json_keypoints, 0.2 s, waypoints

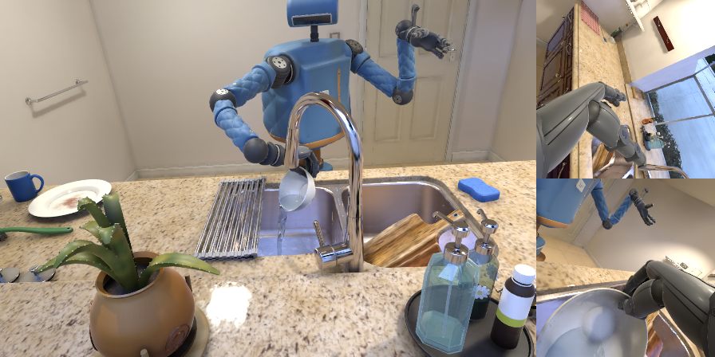R 425 -483 296, 15 43 -89, 19 87 45, 0, tips 17 39 123, 24 54 125, 6 53 124, -13 50 121. L 509 85 626, 40 -91 -2, -84 -38 38, 96, tips 17 13 122, 29 -106 123, 6 -107 125, -18 -107 121. Camera 1123 -1235 792, -69 58 -44, 67 74 -8
{"right": {"points": [407.0, -533.7, 403.1, 422.6, -491.4, 291.5, 426.5, -474.0, 300.4], "thumb": [16.8, 39.3, 122.9], "index": [24.1, 53.9, 125.0], "middle": [5.6, 52.6, 124.3], "ring": [-12.8, 49.8, 120.9]}, "left": {"points": [460.3, 194.9, 628.6, 459.9, 63.0, 647.8, 557.8, 107.4, 604.1], "thumb": [16.9, 12.6, 122.0], "index": [29.1, -106.0, 123.5], "middle": [5.6, -106.9, 124.6], "ring": [-18.0, -107.0, 121.0]}}

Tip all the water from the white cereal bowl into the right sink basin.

{"right": {"points": [405.8, -555.0, 407.8, 427.8, -498.8, 303.6, 432.3, -483.0, 315.0], "thumb": [22.7, 74.6, 103.5], "index": [22.1, 30.4, 113.1], "middle": [5.6, 41.4, 118.1], "ring": [-12.0, 45.3, 119.0]}, "left": {"points": [460.2, 195.1, 628.7, 459.7, 63.2, 648.0, 557.7, 107.5, 604.3]}}
